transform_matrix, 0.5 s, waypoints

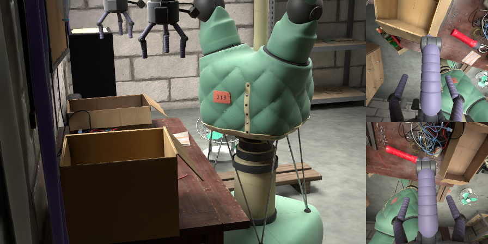R 289 -402 417, 0 0 -100, 0 -100 0, 102. L 543 -17 417, 0 0 -100, 0 -100 0, 102. Camera 1621 764 639, -79 -53 -29, -55 83 -2
right matrix: 1.000 0.000 -0.001 0.289 0.000 -1.000 0.001 -0.402 -0.001 -0.001 -1.000 0.417; gripper: 0.102
left matrix: 1.000 0.001 -0.002 0.543 0.001 -1.000 0.001 -0.017 -0.002 -0.001 -1.000 0.417; gripper: 0.102

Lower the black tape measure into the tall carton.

left matrix: 0.986 -0.138 0.094 0.533 -0.151 -0.978 0.144 -0.069 0.072 -0.157 -0.985 0.361; gripper: 0.030
